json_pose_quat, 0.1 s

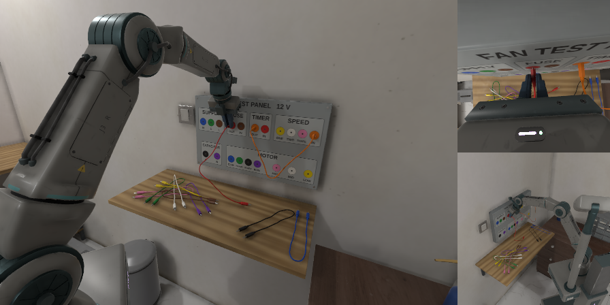R 587 435 310, 38 31 -87, 62 -79 -1, 9. Base. Camera 212 -313 487, 42 84 -34, 90 -44 2
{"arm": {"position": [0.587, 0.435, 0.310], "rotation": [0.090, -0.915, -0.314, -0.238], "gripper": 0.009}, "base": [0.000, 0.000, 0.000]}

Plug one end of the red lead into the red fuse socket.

{"arm": {"position": [0.599, 0.444, 0.307], "rotation": [0.091, -0.914, -0.313, -0.242], "gripper": 0.000}}
